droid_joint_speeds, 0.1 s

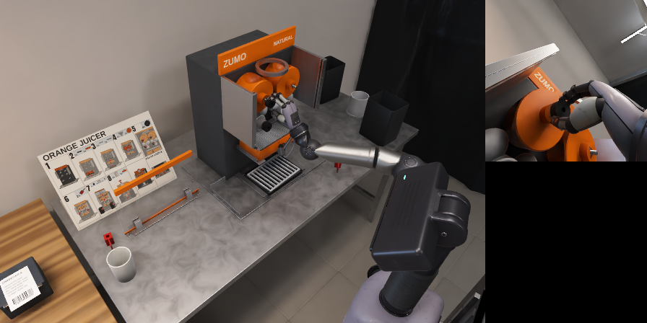R joints 136 67 41 95 -45 51 -38, 633 -356 1126, 99 -16 0, 0 0 100, 27, tips 13 19 104, 20 58 105, 5 59 105, -9 36 47. Torso joints 606. Base. Camera 80 476 1775, 47 -57 -68, -78 -63 0

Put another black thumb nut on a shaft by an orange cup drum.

[-0.04, -0.05, 0.00, -0.08, -0.01, 0.00, 0.06, 0.85, 0.000, 0.000, 0.000, 0.000, 0.000, 0.000, 0.000, 0.000, 0.000, 0.000, 0.000, 0.000, 0.000, 0.000, 0.000, 0.00]
